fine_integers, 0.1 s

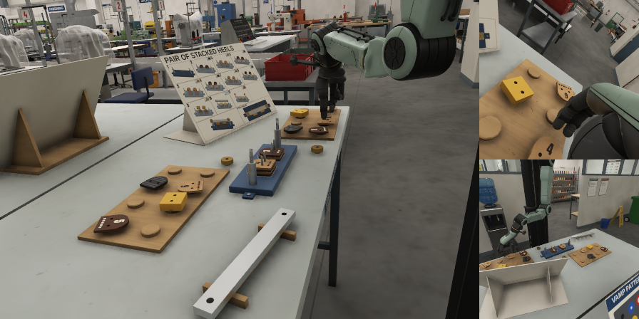R 197 -505 59, 0 0 -100, -30 -95 0, 65, tips 20 15 149, 31 98 150, 8 98 150, -13 49 79. Base. Camera 370 649 368, 10 -92 -38, -99 -7 -7
19664,-50516,5872,-31015,4788,14,6464,1962,1458,14866,3093,9822,15007,845,9843,14988,-1337,4880,7940,0,0,0

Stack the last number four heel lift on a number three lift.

19492,-50629,4616,-31172,4541,40,6493,1986,1441,14863,3091,9837,15008,842,9857,14991,-1339,4878,7949,2,2,0
